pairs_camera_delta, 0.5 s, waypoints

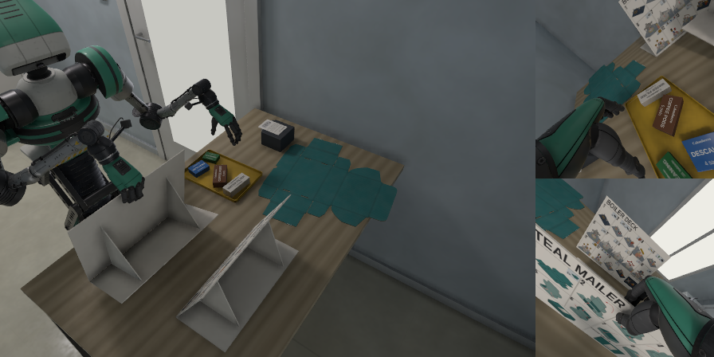R -396 46 1132, -13 66 74, 85 46 -26, 0, tips 16 36 124, 22 49 125, 4 49 123, -13 47 121, -27 49 109. L -184 -171 1586, 1 72 69, -82 -39 42, 96, tips 15 12 123, 21 -106 124, 4 -106 125, -13 -107 122, -28 -104 102. Base. Camera 1931, -1 -73 -69

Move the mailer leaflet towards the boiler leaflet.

R: position x=-46 y=+121 z=-152 rotation rx=+0.0 ry=-0.4 rz=-0.3 thumb thumb_x=+0 thumb_y=+24 thumb_z=-10 index index_x=-3 index_y=-16 index_z=-8 middle middle_x=+0 middle_y=-6 middle_z=-3 ring ring_x=+1 ring_y=-2 ring_z=-2 little little_x=-1 little_y=+0 little_z=+1 | L: position x=+0 y=+0 z=+1 thumb thumb_x=+0 thumb_y=+0 thumb_z=+0 | base forward=+0 left=+0 turn_left=+0.0
